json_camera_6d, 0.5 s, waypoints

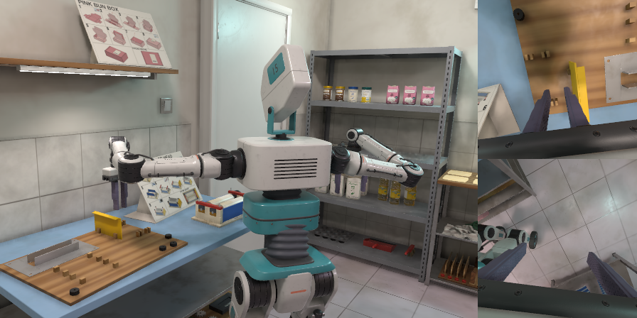R 520 143 1792, -3 98 19, 95 -3 32, 128. L -490 193 1585, -3 98 19, -53 15 -83, 29. Base. Camera 635, 3 -98 -19
{"right": {"position": [0.520, 0.143, 1.792], "rotation": [-0.318, -0.185, 0.930, 0.948, -0.033, 0.318], "gripper": 0.128}, "left": {"position": [-0.490, 0.193, 1.585], "rotation": [0.847, 0.122, -0.518, -0.532, 0.147, -0.834], "gripper": 0.029}, "base": [0.000, 0.000, 0.000]}

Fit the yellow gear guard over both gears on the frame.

{"right": {"position": [0.520, 0.144, 1.792], "rotation": [-0.317, -0.189, 0.929, 0.948, -0.031, 0.317], "gripper": 0.128}, "left": {"position": [-0.540, 0.200, 1.552], "rotation": [0.847, 0.128, -0.516, -0.530, 0.142, -0.836], "gripper": 0.029}, "base": [0.000, 0.000, -0.001]}
